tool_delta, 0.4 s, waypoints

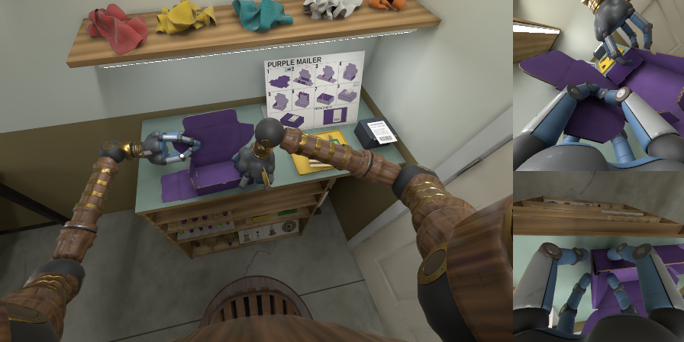R -26 740 455, -22 97 12, -85 -25 46, 55, tips 0 -38 177, 37 -1 178, -1 37 177, -35 3 177. L -225 661 536, 98 9 18, 17 6 -98, 0, tips 0 6 177, 12 4 180, 9 -12 178, -3 -10 172. Base. Head -7 57. Camera 1643, 0 84 54, 100 0 0

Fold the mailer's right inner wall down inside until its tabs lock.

R501500516531503502508t500496502i505501502m501506503r493497503 L495502503498500499501t500475481i458495465m491541467r526509478 B500500500
